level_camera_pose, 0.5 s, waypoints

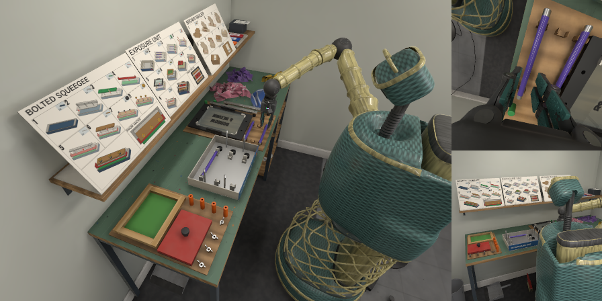R 256 848 1177, 0 100 0, -94 0 34, 30. Camera 937, 1 68 74, 100 -2 0
R564712544500600500406500534030

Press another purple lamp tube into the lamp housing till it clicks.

R561723537
